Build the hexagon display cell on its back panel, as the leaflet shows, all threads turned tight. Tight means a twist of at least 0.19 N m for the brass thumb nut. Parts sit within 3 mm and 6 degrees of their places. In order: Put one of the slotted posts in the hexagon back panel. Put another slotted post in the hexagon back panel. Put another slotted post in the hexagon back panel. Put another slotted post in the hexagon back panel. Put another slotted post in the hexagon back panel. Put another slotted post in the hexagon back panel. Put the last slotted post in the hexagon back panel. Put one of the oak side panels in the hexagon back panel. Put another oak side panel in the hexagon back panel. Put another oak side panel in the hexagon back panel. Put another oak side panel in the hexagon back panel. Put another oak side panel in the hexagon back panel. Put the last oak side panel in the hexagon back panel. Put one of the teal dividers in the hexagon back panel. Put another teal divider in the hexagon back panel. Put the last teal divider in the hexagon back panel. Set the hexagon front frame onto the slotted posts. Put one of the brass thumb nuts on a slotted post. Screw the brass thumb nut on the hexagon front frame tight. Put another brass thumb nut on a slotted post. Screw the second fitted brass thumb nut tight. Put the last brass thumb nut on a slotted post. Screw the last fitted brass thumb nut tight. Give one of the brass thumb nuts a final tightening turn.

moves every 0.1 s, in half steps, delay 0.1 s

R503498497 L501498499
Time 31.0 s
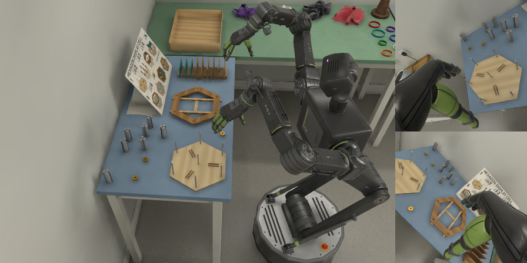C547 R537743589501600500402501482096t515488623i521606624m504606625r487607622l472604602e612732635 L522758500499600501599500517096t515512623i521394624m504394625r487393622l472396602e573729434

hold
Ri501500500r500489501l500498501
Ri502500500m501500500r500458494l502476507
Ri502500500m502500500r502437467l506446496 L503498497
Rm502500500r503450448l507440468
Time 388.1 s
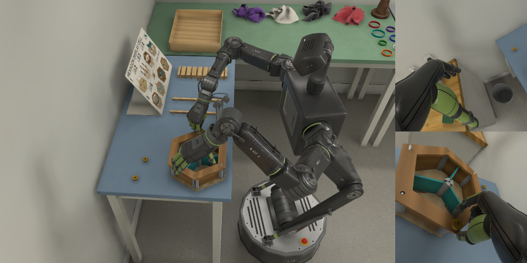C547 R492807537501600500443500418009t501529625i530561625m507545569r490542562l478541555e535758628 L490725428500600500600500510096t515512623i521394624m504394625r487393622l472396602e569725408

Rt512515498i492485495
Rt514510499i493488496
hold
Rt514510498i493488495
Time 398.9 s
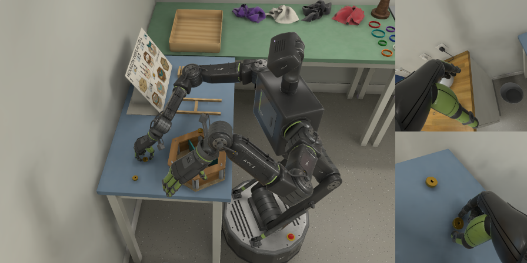C547 R427832515501600500401501483017t515524624i515568626m507543574r490540566l478539560e485767587 L484725411500600500596500526096t515512623i521394624m504394625r487393622l472396602e564725404

Rt500504500i500495500
Rt500504500i500494500
Rt500505500i500497500
R501496501t500503499i500496499
R501478501t501509498i502490497m500500497r500500498l501500498
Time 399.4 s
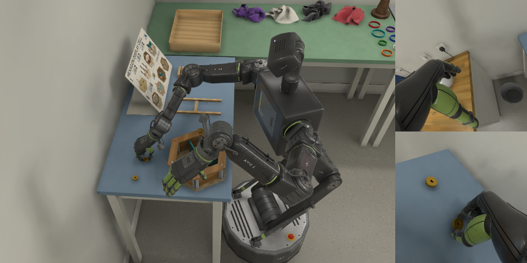C547 R427832515501600500401501483012t515527625i515564626m507543574r490540566l478539560e485767587 L484725411500600500596500526096t515512623i521394624m504394625r487393622l472396602e564725404

R500456503t501515496i502484495r500500497
R500432503t501516496i502484495m500500497r500500497l501500497e497462506
R504416501t501517495i502484495m500500497r500500497
R513402499m500500497r500500497l501500497
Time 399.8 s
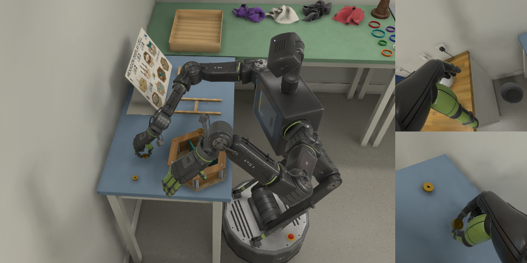C547 R427824515501600500401501483011t515527625i515562625m507544572r490540564l479539557e484762588 L483726411500600500596500526096t515512623i521394624m504394625r487393622l472396602e564725404

R521398496500498500500m500500497r500500497
R538402491500496500500m500500497r500500497l500500498e503448506
R558414485500494500500i503483494m500500497r500500497l500500498
R578434480501494499500
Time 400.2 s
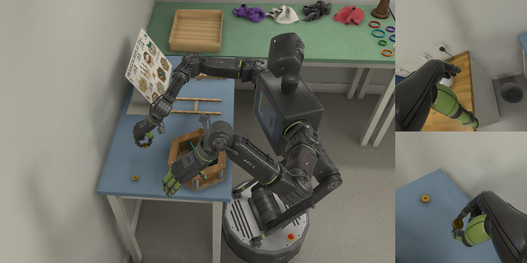C547 R433801513500600500402500481010t515528624i515563626m507544567r491540560l479539554e485749591 L483726411500600500596500526096t515512623i521394624m504394625r487393622l472396602e564725405

R592454475501492499500m500500497r499501498l500501498
R599474470500490500500
R602488470500492500500
R605494471501492499500m500501498r500501499l500501499e498488477
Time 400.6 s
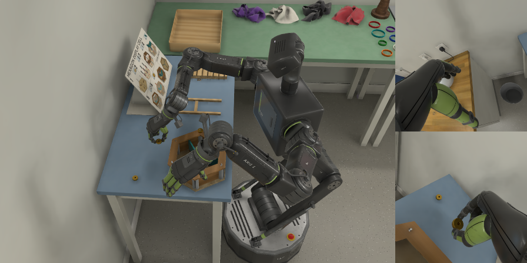C547 R450792508500600500403500476010t515528624i515563626m507544564r490540558l479540552e485746591 L484725411500600500596500526096t515512623i521394624m504394625r487393622l472396602e564725405

R605498471500490497500e498488472
R604500469499490499500e498488466
R605500471500490500500r500502499l500501499e498490458
R605498471500490500500e499490448
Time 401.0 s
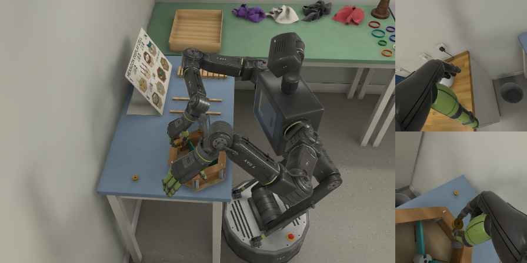C547 R476792500500600500405500469011t515528624i515563626m507545562r490541557l478541551e485743583 L484725410500600501596500526096t515512623i521394624m504394625r487393622l472396602e564725404

R605498471500492497500e501490441
R605500471500492497500
R602500470500490500500
R594502473500490500500
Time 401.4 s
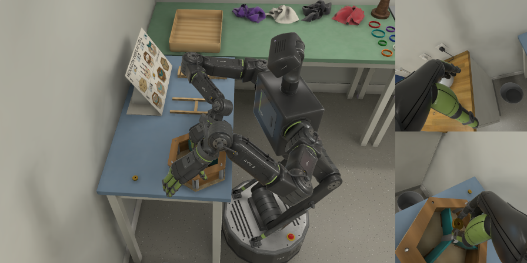C547 R496792494500600500407500464011t515528624i515563626m507545562r490543556l478542551e485741573 L484725411500600500596500526096t515512623i521394624m504394625r487393622l472396602e564725405

R582506479501492499500
R561516485
R541524491499498499500
R521526496499498499500
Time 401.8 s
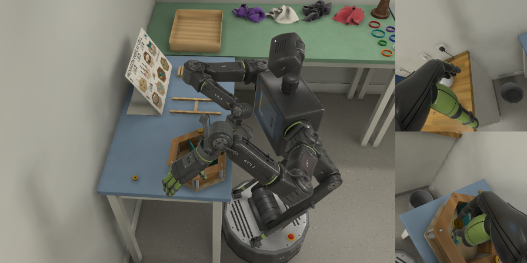C547 R514795489500600501409500458011t515528624i515563626m507545562r490543556l478542551e487742557 L484725410500600501596500526096t515512623i521394624m504394625r487393622l472396602e564725405

R507522502e500504494
R500512503e500498500
Re500502500
hold
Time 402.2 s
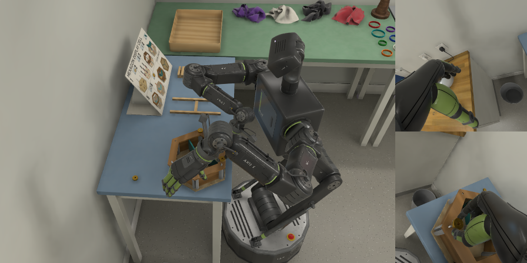C547 R515799488501600500409501458011t515528624i515563626m507545562r490543556l478542551e488742557 L483725411500600500596500526096t515512623i521394624m504394625r487393622l472396602e564725405

hold
hold
R501502504
R501508504
